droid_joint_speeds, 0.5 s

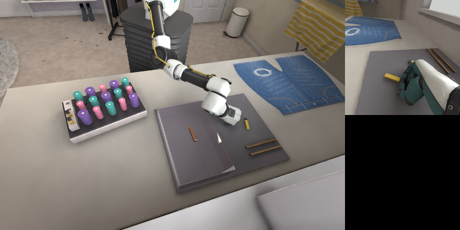R joints 41 41 64 73 -77 -17, 574 -435 7, -7 47 -88, 99 16 0, 1, tips 18 34 106, 19 57 107, 6 43 73, -10 40 65, -21 39 58. Torso joints 226. Base. Camera 467 -972 621, -18 55 -82, 91 40 8

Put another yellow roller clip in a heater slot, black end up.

[0.00, 0.17, 0.22, 0.25, -0.07, -0.59, 1.00, -0.001, -0.006, 0.004, 0.000, 0.006, 0.004, 0.000, 0.000, -0.008, 0.000, 0.000, -0.007, -0.001, 0.003, -0.004, 0.000, 0.000, 0.000, 0.000]
